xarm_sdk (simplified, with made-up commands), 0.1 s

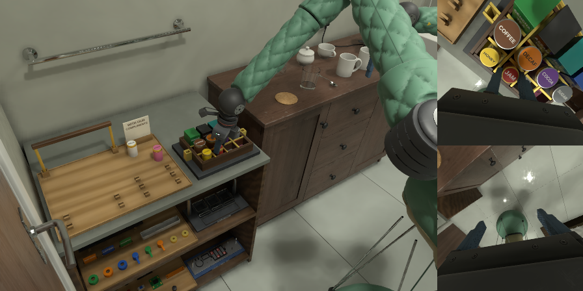R 632 -116 1018, 0 0 -100, 0 -100 0, 110. L 585 520 814, 12 14 -98, 76 -65 0, 33. Base. Camera -303 789 1609, 73 -22 -65, -26 -96 3
right.set_servo_cartesian([631.5, -116.0, 1017.6, -179.9, 0.1, 0.0])
right.set_gripper_position(850)
left.set_servo_cartesian([584.7, 520.5, 814.5, -179.9, -10.5, 49.4])
left.set_gripper_position(256)
base.move(0.0, 0.0, 0.0)

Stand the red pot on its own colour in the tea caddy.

right.set_servo_cartesian([631.6, -116.1, 1017.5, -179.8, 0.1, 0.0])
left.set_servo_cartesian([585.2, 520.3, 813.9, -179.9, -10.5, 49.4])
left.set_gripper_position(372)
